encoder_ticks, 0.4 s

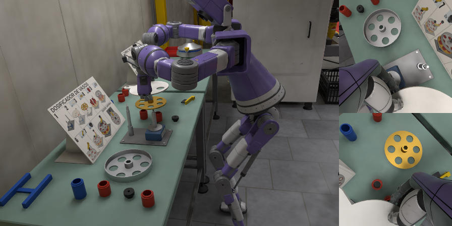R joints 120 32 -91 108 -83 83 -17, 452 1 220, -3 71 -70, 2 -70 -71, 7, tips 15 35 124, 25 58 126, 6 57 125, -10 43 56. L joints 114 63 -83 116 97 -89 146, 443 184 222, 3 -70 -71, 3 -71 70, 7, tips 16 -35 124, 21 -58 126, 4 -56 125, -12 -59 121. Torso joints 438. Base. Camera 153 1405 713, 13 -89 -43, -99 -11 -8
3417,2418,1014,3278,1109,2987,1860,7,15,35,124,25,58,126,6,57,125,-10,43,56,3347,2768,1108,3372,3149,1030,3708,7,16,-35,124,21,-58,126,4,-56,125,-12,-59,121,438,0,0,2048

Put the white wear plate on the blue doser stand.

3419,2417,1013,3279,1108,2988,1860,0,16,48,120,22,48,122,5,52,122,-10,43,56,3348,2765,1108,3372,3148,1027,3711,0,17,-47,120,20,-48,122,4,-52,123,-12,-56,120,438,1,15,2172
